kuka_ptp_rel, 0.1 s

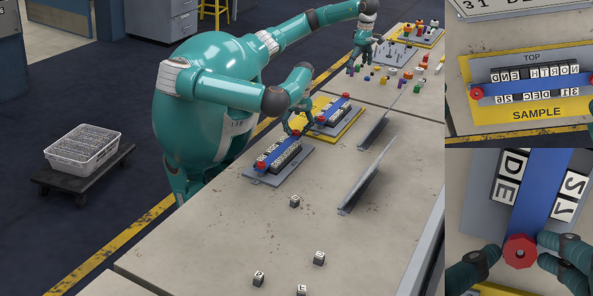R joints 102 0 -75 93 85 -89 -98, 243 190 62, 1 1 -100, -85 -52 -1, 33, tips 0 -25 145, 12 25 147, -12 25 147. L joints -25 94 61 106 -76 113 -73, 276 517 248, 1 0 -100, 3 -100 0, 126, tips 0 75 145, 12 -74 147, -12 -74 147. Torso joints 472. Base. Camera 1148 -1241 954, -57 64 -51, 73 68 4

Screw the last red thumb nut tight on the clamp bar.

R: PTP_REL {A1 0.22, A2 -0.10, A3 -0.08, A4 -0.10, A5 0.14, A6 0.07, A7 -11.62}
R: GRIP(32.8)
